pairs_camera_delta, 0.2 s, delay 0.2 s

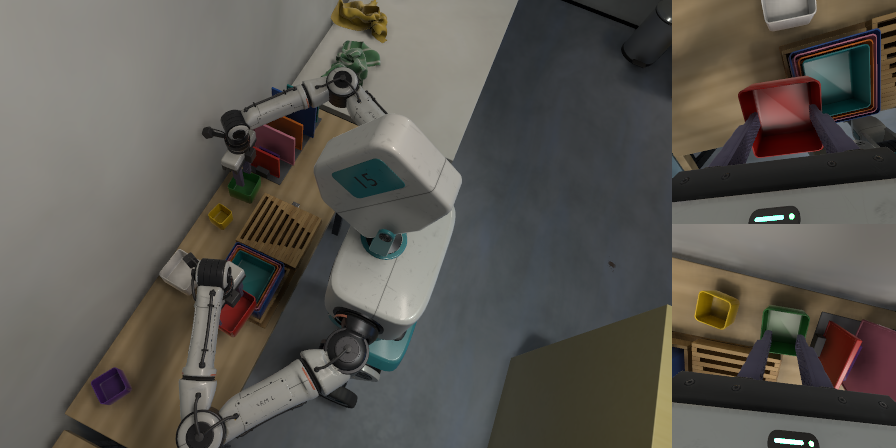R -290 -150 1396, -10 42 90, 35 -83 43, 39. L -280 214 1153, -10 43 90, 51 -75 42, 82. Base. Camera 2172, 10 -43 -90

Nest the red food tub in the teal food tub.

R: rotation rx=-0.1 ry=+0.0 rz=+0.0 | L: position x=+28 y=-73 z=+35 rotation rx=+0.9 ry=-1.8 rz=-4.4 grip=+8
